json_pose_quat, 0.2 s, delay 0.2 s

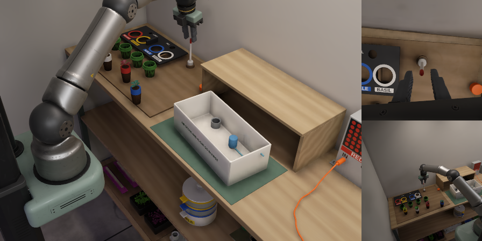R 708 254 142, 17 3 -99, 18 -98 0, 30. Base. Camera -201 -912 921, 46 62 -63, 80 -59 0
{"arm": {"position": [0.708, 0.254, 0.142], "rotation": [0.008, -0.992, -0.089, -0.086], "gripper": 0.030}, "base": [0.000, 0.000, 0.000]}

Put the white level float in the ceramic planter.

{"arm": {"position": [0.712, 0.254, 0.120], "rotation": [0.008, -0.992, -0.089, -0.087]}}
